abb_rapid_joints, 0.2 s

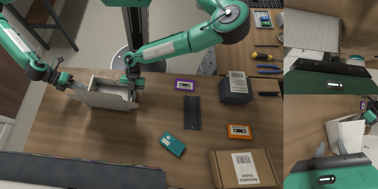R joints 80 57 -102 103 -58 41 -154, 561 -181 60, 4 71 -70, 4 70 71, 44. L joints 93 24 -123 114 31 -67 112, 596 66 37, 68 -5 -73, 5 100 -2, 9. Torso joints 634. Base. Camera 857 179 752, -38 -9 -92, -10 99 -5
T_ROB_R: MoveAbsJ [80.4,57.0,-102.4,102.9,-57.9,40.9,-154.0], vmax, fine, tool0;
T_ROB_R: g_MoveTo 44.4;
T_ROB_L: MoveAbsJ [93.1,23.6,-123.5,113.6,31.0,-67.0,112.2], vmax, fine, tool0;
T_ROB_L: g_MoveTo 9.1;
Set_torso [633.9];
Set_base [0.0,0.0,0.0];

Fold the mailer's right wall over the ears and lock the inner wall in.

T_ROB_R: MoveAbsJ [81.7,57.0,-104.0,103.2,-56.9,40.1,-154.6], vmax, fine, tool0;
T_ROB_R: g_MoveTo 56.2;
T_ROB_L: MoveAbsJ [93.2,23.0,-123.7,113.1,32.0,-67.4,111.6], vmax, fine, tool0;
T_ROB_L: g_MoveTo 0.5;
Set_base [0.1,-0.1,0.0];
